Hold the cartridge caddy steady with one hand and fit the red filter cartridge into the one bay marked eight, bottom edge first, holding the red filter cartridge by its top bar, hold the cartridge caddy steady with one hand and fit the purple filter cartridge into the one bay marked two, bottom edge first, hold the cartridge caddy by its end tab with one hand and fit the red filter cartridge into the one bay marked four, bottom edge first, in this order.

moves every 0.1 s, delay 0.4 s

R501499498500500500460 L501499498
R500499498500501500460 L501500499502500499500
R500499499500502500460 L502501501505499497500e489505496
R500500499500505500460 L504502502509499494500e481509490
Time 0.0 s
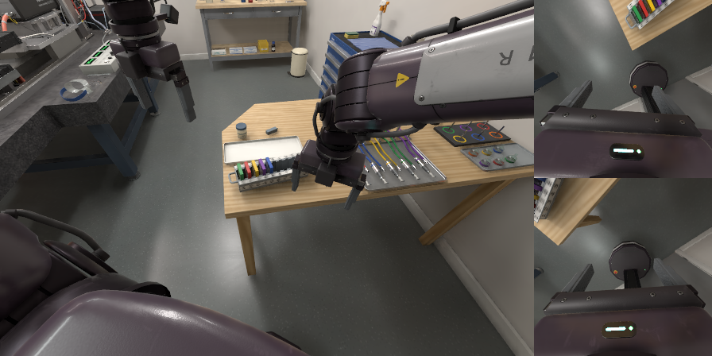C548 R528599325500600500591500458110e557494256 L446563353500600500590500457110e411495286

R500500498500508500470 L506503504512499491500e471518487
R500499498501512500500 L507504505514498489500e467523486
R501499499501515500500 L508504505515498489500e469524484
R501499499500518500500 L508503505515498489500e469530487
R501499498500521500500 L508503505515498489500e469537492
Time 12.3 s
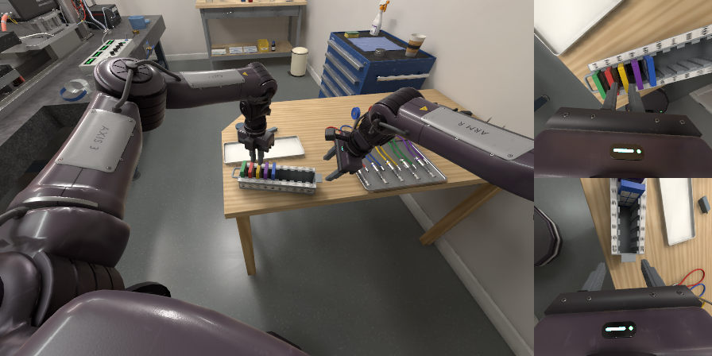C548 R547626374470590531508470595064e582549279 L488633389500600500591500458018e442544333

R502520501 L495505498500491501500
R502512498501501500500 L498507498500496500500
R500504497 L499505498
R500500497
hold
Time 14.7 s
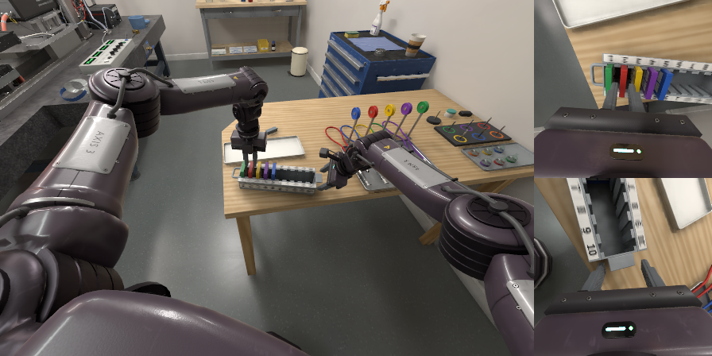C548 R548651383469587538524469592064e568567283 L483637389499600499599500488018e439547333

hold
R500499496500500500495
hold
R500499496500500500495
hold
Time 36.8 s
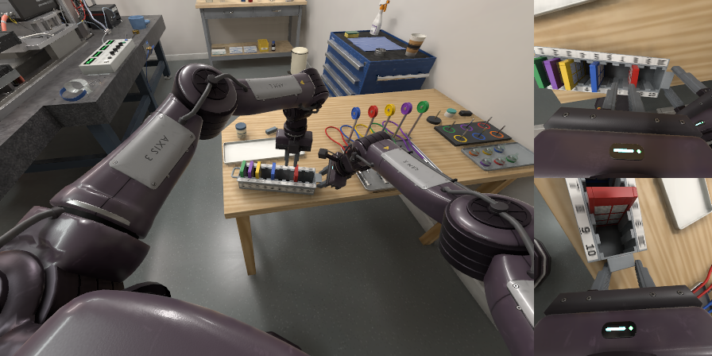C548 R547651383470587538524468592042e569567282 L522634385500600499599500488018e476547328

hold
hold
hold
hold
L496500496
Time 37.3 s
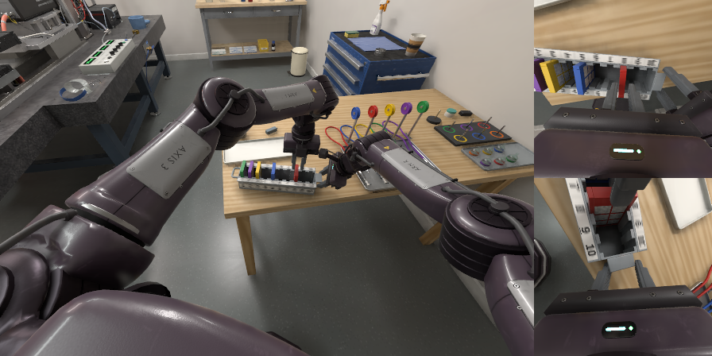C548 R547651383470587538524468592042e569567282 L525636385500600499599500488018e478549327

hold
hold
hold
hold
hold
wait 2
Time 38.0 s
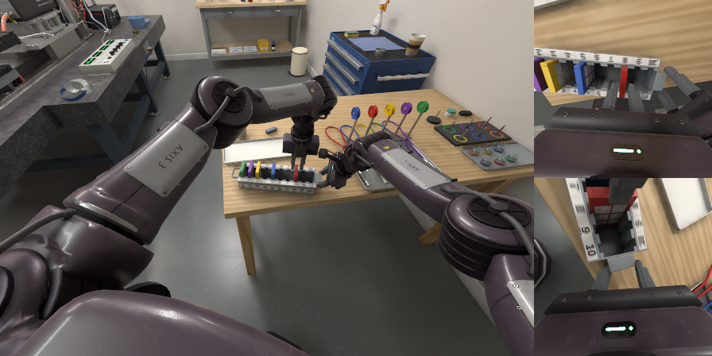C548 R547651383469587538524468592042e569567282 L524636384500600499599500488018e477549328

L499503497
L499508497499500500500
L498510497
L499510496
L499510496
L498507496
L498503496
L498501497
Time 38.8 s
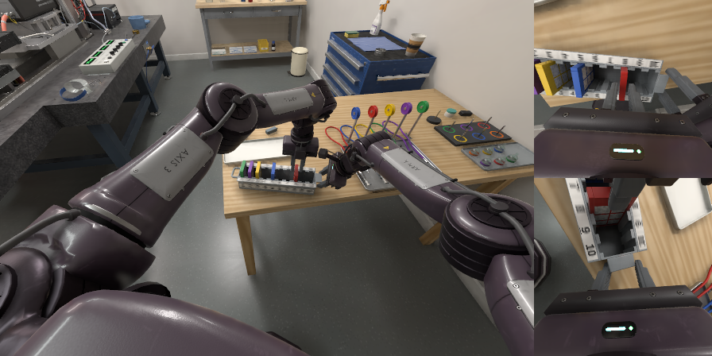C548 R547651383469587538524468592042e569567282 L524640385500600498599500488018e479552327

hold
L498499497501500500481
hold
hold
hold
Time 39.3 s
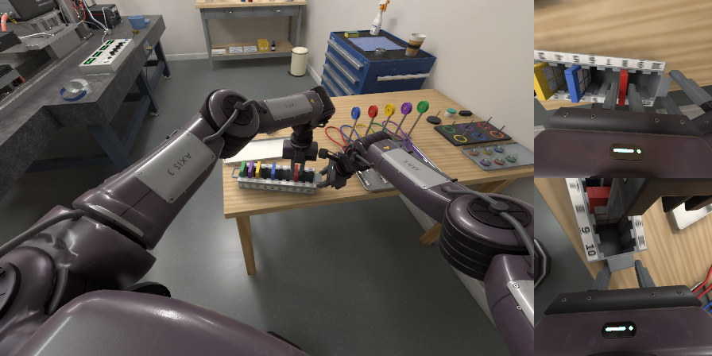C548 R547651383470587538524468592042e570567282 L525643384500600498599500488018e480554327

hold
hold
hold
hold
L498490496
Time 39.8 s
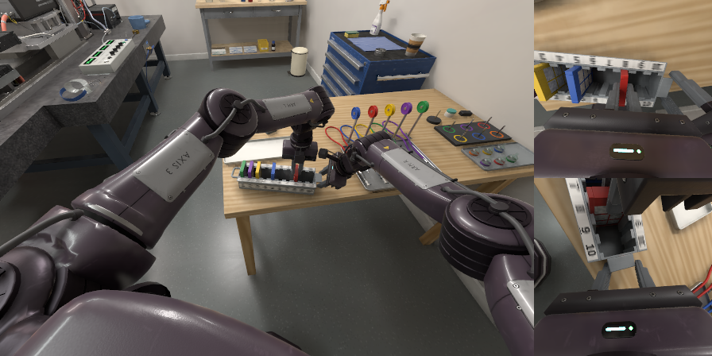C548 R547651383470587538524468592042e569567282 L524643385500600499599500488011e479553327

L498479496
L498469497
L498464497
L498460497
L495460497e505481495
L480468499e489479501
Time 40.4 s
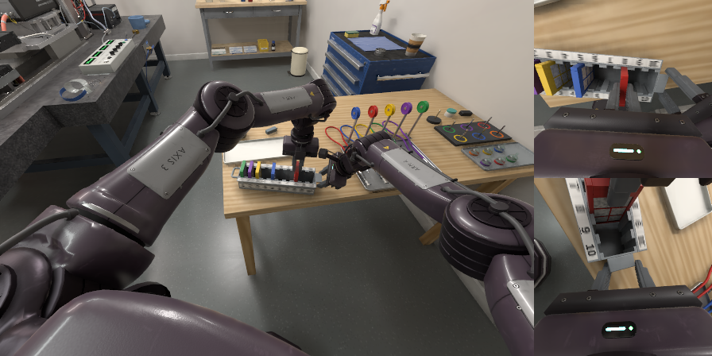C548 R547651383469587538524468592042e569567282 L524635385500600499599500488010e478548327

L462479501
L451490502
L448498503
L456509503
L469518501
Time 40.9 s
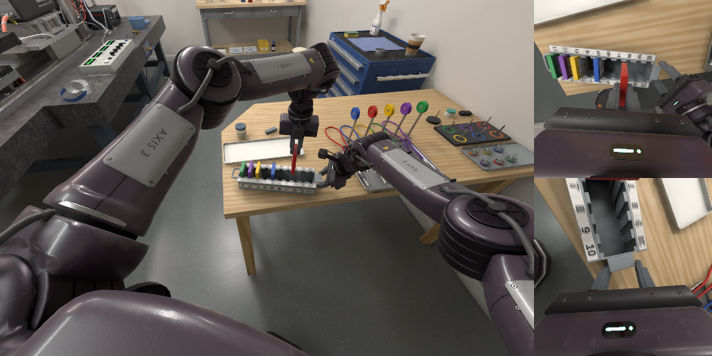C548 R547651383469587538524468592042e569567283 L516617386500600499599500488010e468536329

L485520499
L496516498
L500508498
hold
L500498498
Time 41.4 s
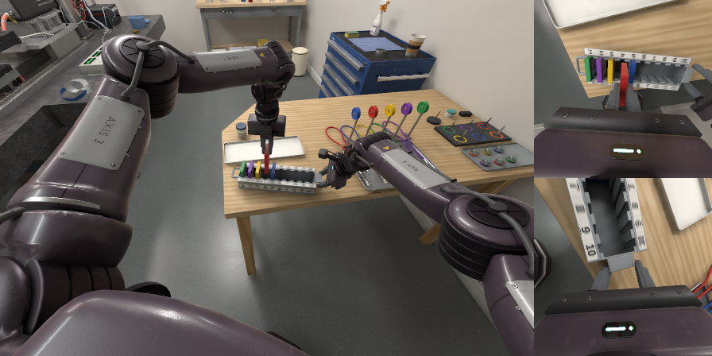C548 R547651383469587538524468592042e570567282 L497623388500600499599500488010e451537332

hold
hold
hold
L501499498
L502499499
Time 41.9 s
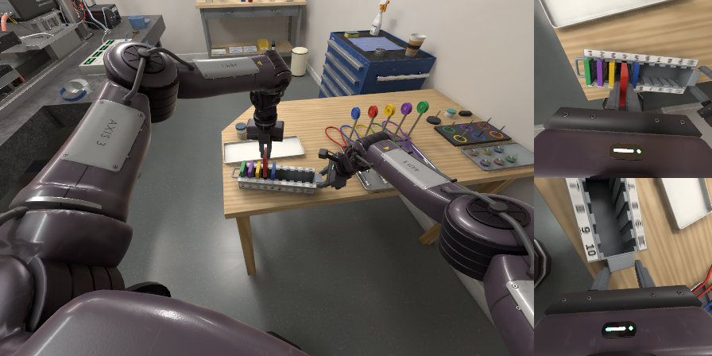C548 R547651383469587538524468592042e570567282 L497625388500600499599500488010e450538332

hold
hold
hold
hold
hold
hold
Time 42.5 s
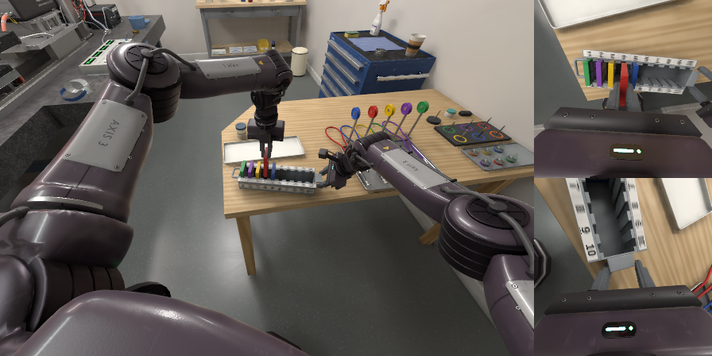C548 R547651383469587538524468592042e569567282 L497626388500600499599500488010e451539332

L500502498
L499506498
L499507497
L500506497
L500506497
L500505498
hold
L500500498
